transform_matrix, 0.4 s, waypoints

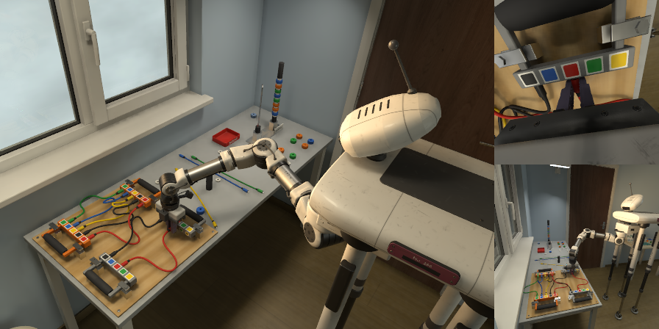R 794 100 46, 0 1 -100, -100 1 0, 12. Base. Camera 9 824 1155, 43 -68 -60, -81 -58 7
matrix: -0.011 -1.000 -0.002 0.794 -1.000 0.011 0.006 0.100 -0.006 0.002 -1.000 0.046; gripper: 0.012
base: 0.000 0.000 0.000

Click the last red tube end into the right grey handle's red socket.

matrix: -0.020 -1.000 -0.002 0.797 -0.999 0.020 -0.035 0.079 0.035 0.001 -0.999 0.046; gripper: 0.000
